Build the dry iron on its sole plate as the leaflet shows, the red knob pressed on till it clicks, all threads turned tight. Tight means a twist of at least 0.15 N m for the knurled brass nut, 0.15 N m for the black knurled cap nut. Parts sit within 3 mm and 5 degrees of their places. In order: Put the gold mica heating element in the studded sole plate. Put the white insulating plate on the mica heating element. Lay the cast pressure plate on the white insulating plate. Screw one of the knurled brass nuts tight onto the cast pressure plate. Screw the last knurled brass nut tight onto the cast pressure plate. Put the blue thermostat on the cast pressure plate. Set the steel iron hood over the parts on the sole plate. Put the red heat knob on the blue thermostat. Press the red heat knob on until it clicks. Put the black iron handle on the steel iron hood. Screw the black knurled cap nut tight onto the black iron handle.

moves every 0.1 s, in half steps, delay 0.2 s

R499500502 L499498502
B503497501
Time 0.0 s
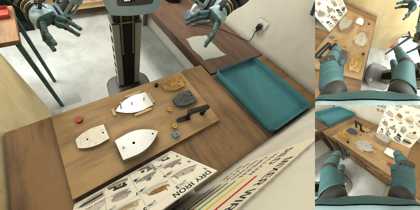C557 R421604389578548461459493409112t519434631i519566631m481566631r481434631e382629466 L556594408428554457436473572111t519566631i519434631m481434631r481566631e598604497

B510488505
B520477511
B530466516
L492502489 B537459518
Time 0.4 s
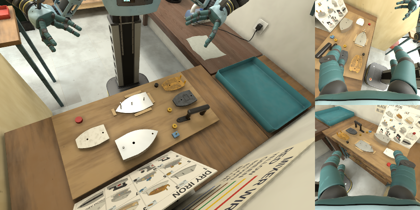C557 R421603384579548462460492409112t519434631i519566631m481566631r481434631e380629460 L556593406429554455435473571111t519566631i519434631m481434631r481566631e595604493

B541455520
B541454521
B538457520
B533463517
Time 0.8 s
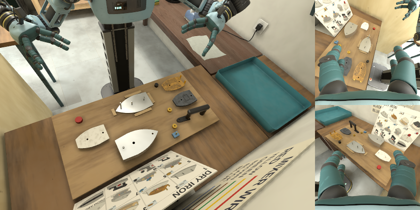C557 R417605358581548467465493406112t519434631i519566631m481566631r481434631e372629433 L549594387431555452431473567111t519566631i519434631m481434631r481566631e585604479

B525472513
B515483508
hold
hold
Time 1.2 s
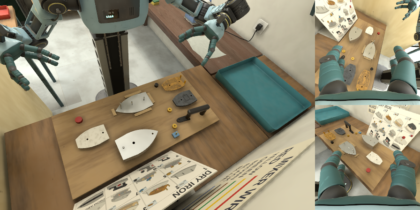C557 R415605341582548470469494405112t519434631i519566631m481566631r481434631e368629417 L546594375433555449429473565111t519566631i519434631m481434631r481566631e579604470

hold
hold
hold
hold
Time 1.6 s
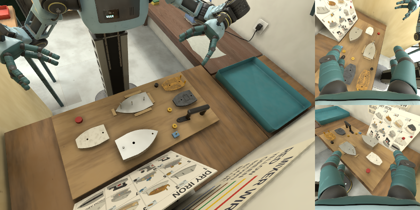C557 R416604342582548470469493405112t519434631i519566631m481566631r481434631e368629414 L547594376433554449429473565111t519566631i519434631m481434631r481566631e579604468

hold
hold
hold
hold
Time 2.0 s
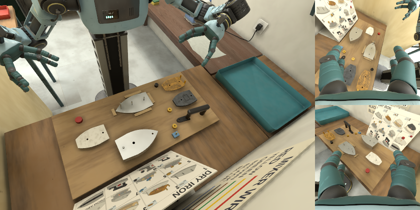C557 R415604341582548470469493405112t519434631i519566631m481566631r481434631e367629414 L547594375433554449429473565111t519566631i519434631m481434631r481566631e579604468

hold
L500514509509494496500t500497500i500504500m500504500r500496500
L504530520519486489500t500488500i500512500m500512500r500488500
L509554531534476481500t500488500i500512500m500512500r500488500
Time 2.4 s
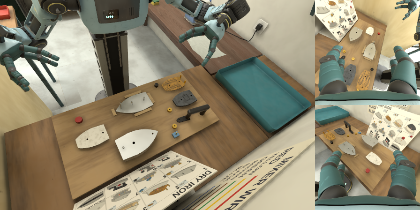C557 R415604341582548470469493405112t519434631i519566631m481566631r481434631e367629414 L547594375433555449429473565111t519566631i519434631m481434631r481566631e579604468

L513572542543466477500t500489500i500511500m500511500r500489500
L515590550551456474500t500489500i500511500m500511500r500489500
L517602555551450474500t500489500i500511500m500511500r500489500
L518608558550444476500t500489500i500511500m500511500r500489500
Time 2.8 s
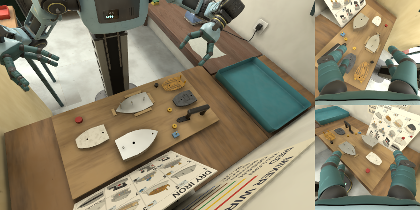C557 R415604341582548470469493405112t519434631i519566631m481566631r481434631e367629414 L549604380447570452417470548089t519552631i519447631m481447631r481553631e580601473

L520612559546442476500t500489500i500511500m500511500r500489500
L520616559542440479500t500489500i500511500m500511500r500489500
L520616559538438479500t500489500i500511500m500511500r500489500
L518616558533438479500t500488500i500512500m500512500r500488500
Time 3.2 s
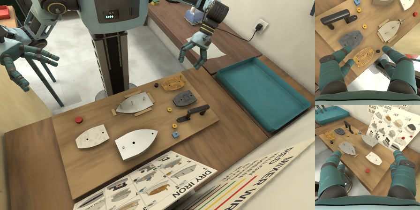C557 R415604341582548470469493405112t519434631i519566631m481566631r481434631e367629414 L553625391475590464403476505059t519537631i519461631m481461631r481539631e580593484

L516614557527438478500t500488500i500512500m500512500r500488500
L513604549522446478500t500488500i500513500m500513500r500487500
L513590542517454479500t500494500i500508500m500508500r500492500
L510572530513466484500t500496500i500506500m500506500r500494500
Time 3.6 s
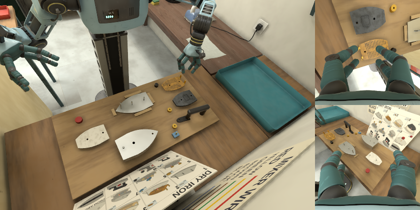C557 R415604341582548470469493405112t519434631i519566631m481566631r481434631e367629414 L556643399495596474405488471035t519524631i519473632m481473632r481527632e579592487

L505554521508476488500t500496498i500505498m500505498r500495498
L503532513504486491500t500490496i500514495m500514495r500486495
Lt500499500i500502500m500502500r500498500
Lt500503501
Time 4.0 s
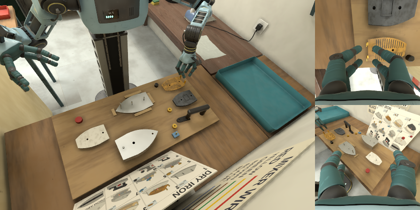C557 R415604341582548470469493405112t519434631i519566631m481566631r481434631e367629414 L558655404508598481412499452019t519517630i519481631m481481631r481519631e578597487

L499500502t500505502
hold
hold
L499508502
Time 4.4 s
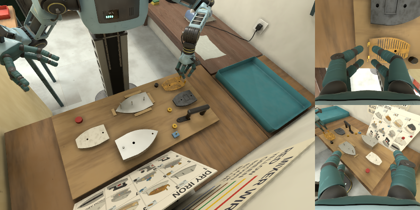C557 R415604341582548470469493405112t519434631i519566631m481566631r481434631e367629414 L558656405511598482413500451018t519518631i519483631m481483631r481517631e578598487

L499516502
L499528502499502502500
L501534503
L501534503
L499528502
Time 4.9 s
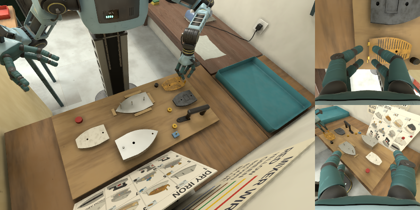C557 R415604341582548470469493405112t519434631i519566631m481566631r481434631e367629414 L558659405510598482413500451019t519518631i519482631m481482631r481518631e577599487

L499518502
hold
hold
Lt500495500i500505500m500505500r500495500
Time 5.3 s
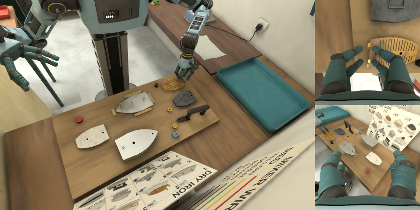C557 R415604341582548470469493405112t519434631i519566631m481566631r481434631e367629414 L559664405510598482412500452019t519518631i519482631m481482631r481518631e577600487

hold
Lt500495500i500505500m500505500r500495500
Lt500495500i500505500m500505500r500495500
Lt500495500i500505500m500505500r500495500
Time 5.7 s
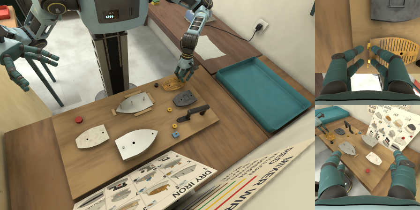C557 R415604341582548470469493405112t519434631i519566631m481566631r481434631e367629414 L559664405510598482412500452013t519514631i519485631m481485631r481515631e577600487

Lt500495500i500505500m500505500r500495500
Lt500495500i500505500m500505500r500495500
Lt500497500
Lt500495498i500509496m500509496r500491496
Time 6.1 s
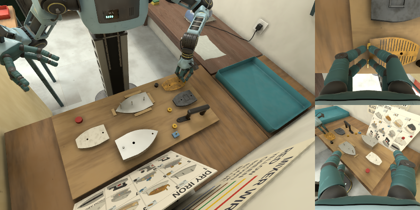C557 R415604341582548470469493405112t519434631i519566631m481566631r481434631e367629414 L559664405510598482412500452001t519508631i519491631m481491631r481509631e577600487

Lt500489494i500518490m500517490r500483490
L499498502t500485491i500523486m500523486r500477486
L499492502t500486492
L499484502r500479487
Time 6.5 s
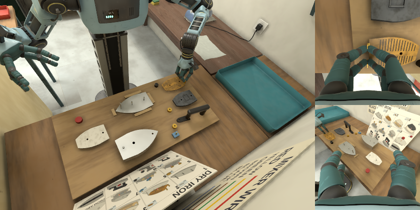C557 R415604341582548470469493405112t519434631i519566631m481566631r481434631e367629414 L559664405510598482412500452000t519506631i519493631m481494631r481506631e577600487

L500474500t500487493
L500466500
L500472500
hold
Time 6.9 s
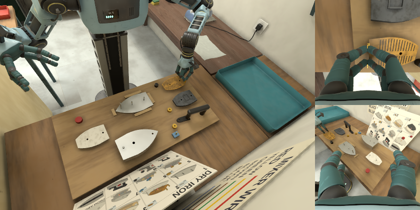C557 R415604341582548470469493405112t519434631i519566631m481566631r481434631e367629414 L558662405510598482412500452000t519506630i519494631m481494630r481506630e577600487

L499494502
hold
hold
hold
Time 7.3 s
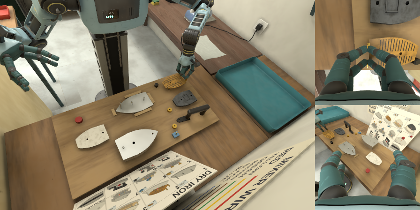C557 R415604341582548470469493405112t519434631i519566631m481566631r481434631e367629414 L559659405510598482412500452000t519506630i519494630m481494630r481506630e578598487

hold
L499498502
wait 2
L487488494
L471480481
L444476461
L418478441
L396480426499500502500
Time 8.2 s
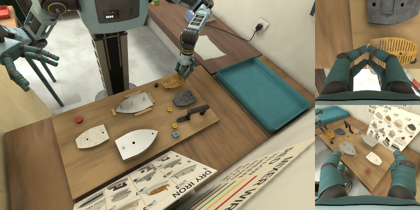C557 R415604341582548470469493405112t519434631i519566631m481566631r481434631e367629414 L556657403510598482412500452000t519506630i519494630m481494630r481506630e577600486

L385482416
L378484412499500502500e461552351
L376486413499500502500e469512348
L379490415e469488352
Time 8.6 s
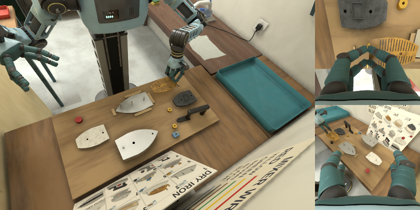C557 R415604341582549470469493405112t519434631i519566631m481566631r481434631e367629414 L537653389509598482413499451000t519506630i519494630m481494630r481506630e571618462

L387494421e464478366
L401498430498500504500e455486388
L415502442e458484410
L435510456e468484435
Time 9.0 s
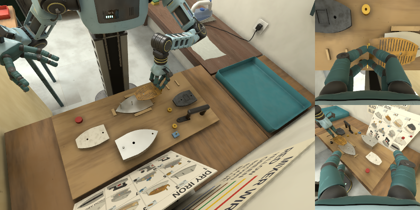C557 R415604341582548470469493405112t519434631i519566631m481566631r481434631e368629414 L519652376509598482413499451000t519506630i519494630m481494630r481506630e566616443

L455514469e477486457
L475512483
hold
hold
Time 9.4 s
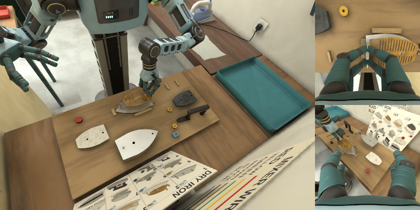C557 R415604341582548470469493405112t519434631i519566631m481566631r481434631e367629414 L508654368508598482413498451000t519506630i519494630m481494630r481506630e560613429

hold
hold
hold
hold
L503498504
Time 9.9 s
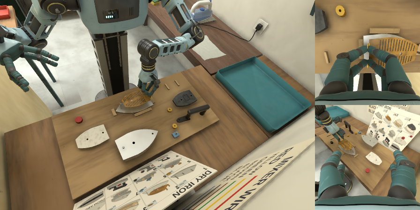C557 R415604341582548470469493405112t519434631i519566631m481566631r481434631e368629414 L507654368508598481413498451000t519506630i519494630m481494630r481506630e559613429

hold
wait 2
L501504503498502499500
L502508501497502501500
L502512501
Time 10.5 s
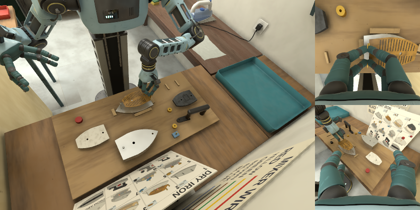C557 R415604341582548470469493405112t519434631i519566631m481566631r481434631e368629414 L508654368508598481413497452000t519506630i519494630m481494630r481506630e559613429

L502512501
L501516503
L501520503
L501524503
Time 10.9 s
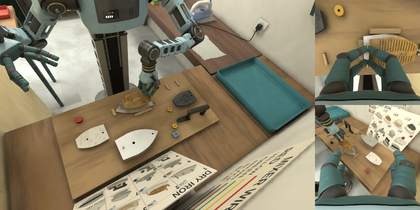C557 R415604341582548470469493405112t519434631i519566631m481566631r481434631e368629414 L508656368507598480412497452000t519506630i519494630m481494630r481506630e560614430

L501524503
L501524503
L501524503
L501520503
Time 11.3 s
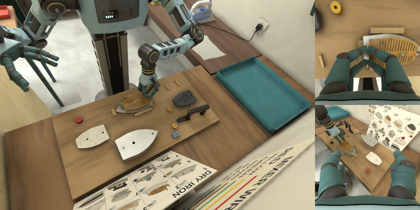C557 R415604341582548470469493405112t519434631i519566631m481566631r481434631e368629414 L508660368507598480412497452000t519506630i519494630m481494630r481506630e559615430

L499514502
L499508502
hold
hold
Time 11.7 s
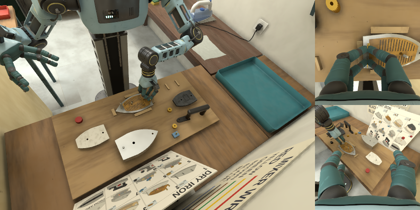C557 R415604341582548470469493405112t519434631i519566631m481566631r481434631e368629414 L508664368507598480412497452000t519506630i519494630m481494630r481506630e559616431

hold
R512512495497496510500t500506500i500494500m500494500r500506500 Lt500490495i500516491m500516491r500484492
R523528485496492522500t500509501i500492502m500492502r500508502 Lt500497498i500506497m500506497r500494497
R541550471493486537500t500519504i500471505m500471505r500529505 L501498503t500501500i500499500m500499500r500501500
R553568462491482549500t500504499i500497499m500497499r500503499 Lt500503500i500497500m500497500r500503500
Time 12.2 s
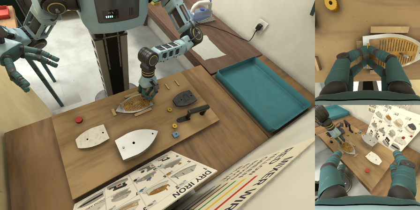C557 R416606340581550470470492405109t519437631i519563631m481563631r481437631e367629414 L508664368507598480412497452000t519506630i519494630m481494630r481506630e559616431

R564584452489476557500t500500499i500502498m500502498r500498498 Lt500505500i500495500m500495500r500505500
R571592448488470564500t500497497i500507496m500507496r500493496 L501496503t500508500i500491500m500491500r500508500
R576596446492466565500t500504500i500495500m500495500r500505500 L505480503497496501500i500493500m500493500
R575596448495464564500t500524500i500464499m500464499r500536499 L512464504495490502500t500506500i500494500m500494500r500506500
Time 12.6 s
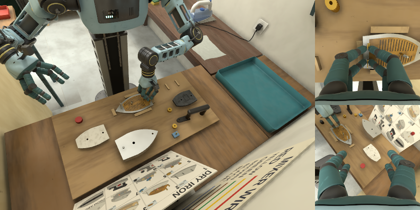C557 R425618333568570476485481403093t519445632i519555632m481555632r481445632e361623406 L508664368507598480412497452004t519511630i519490631m481490631r481510631e559616431

R559580458496470554500t500507501i500490501m500490501r500510501 L522462504491482504500t500515500i500485500m500485500r500516500
R542562470496478538500t500493499i500508498m500508498r500492498 L530470506489476508500t500526500i500474500m500474500r500526500
R529546479499484529500e507402419 L535478506488472510500t500534500i500465500m500465500r500535500
R523538480500486522500e522446433 L535478506486470511500t500526500i500472500m500472500r500528500
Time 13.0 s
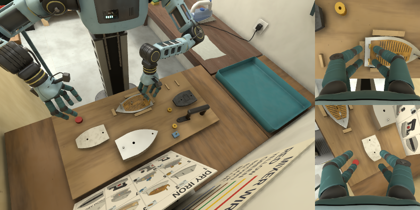C557 R436634325543589486512479403063t519458632i519537633m481537633r481463633e355605383 L510659368507597477416494447029t519524631i519478631m481478631r481522631e561615432

R520538479500486522500e542504443 L536480504487468509500
R531552469503480530500e579576441 L553474506484454514500
R551574461504472540500e623608429 L577466507481434520500
R563582458506468546500e644600427 L598460509479416523500
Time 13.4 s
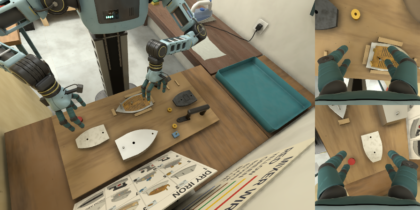C557 R440643320529595490525482405092t519446631i519554631m481554631r481446631e361598369 L517655368506595470430483431090t519554631i519447631m481447631r481553631e566615439

R563578462507468544500 L612460509482408527500
R549566473507474535500 L614460510485404526500
R531552482505482525500 L611460511486404524500
R515536492502490514500 L605464510487406522500
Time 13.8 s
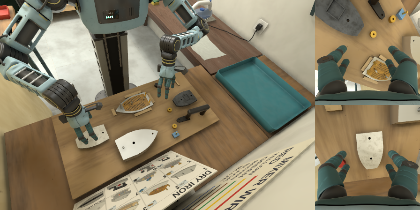C557 R448655314509600498543494410092t519446631i519554631m481554631r481446631e378610360 L532649369508593464468468411092t519554631i519446631m481446631r481554631e570614448

L601470508486410524500
L589482506485422521500
L571494506487440518500
L545502504490462511500
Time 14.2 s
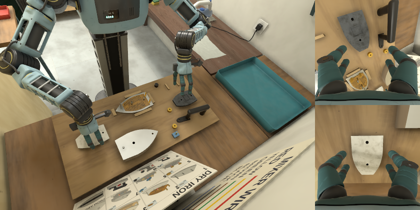C557 R451661312500600500549500413092t519446631i519554631m481554631r481446631e388613356 L550643370514592463524460411092t519554631i519446631m481446631r481554631e573612457

hold
hold
L501500503
hold
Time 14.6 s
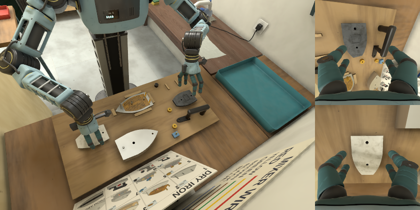C557 R451661312500600500549500413092t519446631i519554631m481554631r481446631e388613356 L558643370517591461545458421092t519554631i519446631m481446631r481554631e574612461

hold
hold
L499498502
L497498501
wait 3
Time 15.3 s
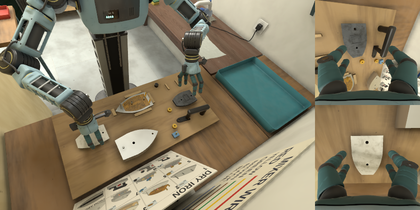C557 R451661312500600500549500413092t519446631i519554631m481554631r481446631e388613356 L558643370517591461545458421092t519554631i519446631m481446631r481554631e574612461

R498504504
R498512504
R498524504
R499530502
R499530502
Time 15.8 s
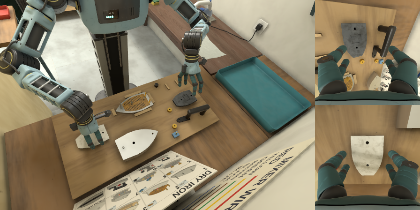C557 R451662312500600500549500413092t519446631i519554631m481554631r481446631e388613356 L558643370517591461545458421092t519554631i519446631m481446631r481554631e574612461

R499524502
hold
hold
hold
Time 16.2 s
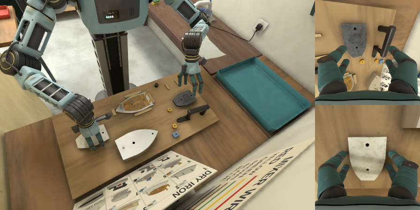C557 R451667312500600500549500413092t519446631i519554631m481554631r481446631e388614357 L558643370517591461545458421092t519554631i519446631m481446631r481554631e574612461

R499500502t500505500i500495500m500495500r500505500
hold
Rt500505500i500495500m500495500r500505500
Rt500505500i500495500m500495500r500505500
Rt500505500i500495500m500495500r500505500
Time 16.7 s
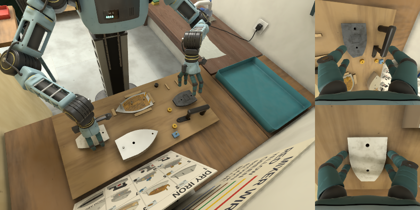C557 R451668312500600500549500413086t519449631i519551631m481551631r481449631e388615357 L558643370517591461545458421092t519554631i519446631m481446631r481554631e574612461

Rt500501500i500495500m500495500r500505500
Rt500502500
Rt500508501i500487501m500488501r500512501
Rt500514500i500480500m500480500r500520500
Rt500516500i500477499m500477499r500523499
R499498502
R499492502t500514500
R499484502
R499472502
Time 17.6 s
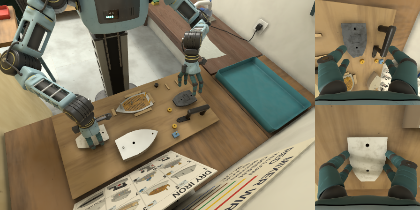C557 R451667312500600500549500413077t519454631i519547631m481547631r481454631e388615357 L558643370517591461545458421092t519554631i519446631m481446631r481554631e574612461

R499464502
R499470502
hold
R499494502
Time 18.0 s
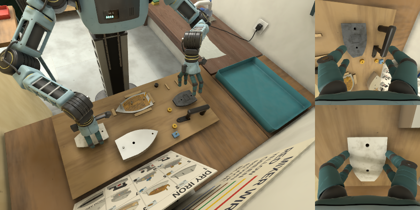C557 R451663312500600499549499413077t519453631i519547631m481547631r481454631e388613357 L558643370517591461545458421092t519554631i519446631m481446631r481554631e574612461

hold
hold
R504480506
R513460515
R532444538e511488487
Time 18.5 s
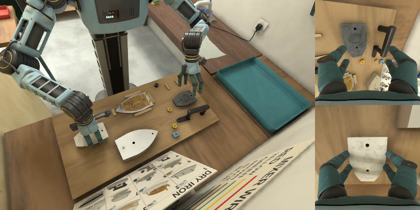C557 R451662312500600500549500413077t519453631i519547631m481547631r481454631e388613356 L558643370517591461545458421092t519554631i519446631m481446631r481554631e574612461

R555442563e521488484
R577452588e533488479
R590460601e546486476
R597472611e555484474
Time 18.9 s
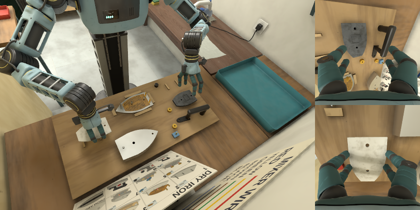C557 R455655317500600499549499413077t519453631i519547631m481547631r481454631e389611355 L557643370517591461545458421092t519554631i519446631m481446631r481554631e574612461

R599478614e567482473
R599488614e575482475
R599492614e585482478
R597500611e592488486
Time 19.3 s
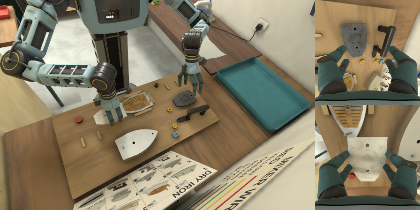C557 R471649334500600499549499413077t519453631i519547631m481547631r481454631e397609351 L558643370517591461545458421092t519554631i519446631m481446631r481554631e574612461

R590506606e593500497
R573522586
R554536563
R529546537
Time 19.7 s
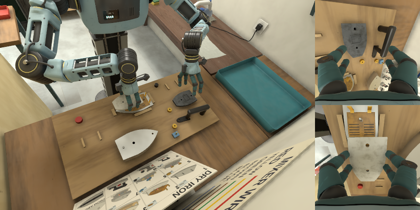C557 R489649354499600499549499413077t519453631i519547631m481547631r481454631e416607348 L558643370517591461545458421092t519554631i519446631m481446631r481554631e574612461

R512544517
R502530505
hold
hold
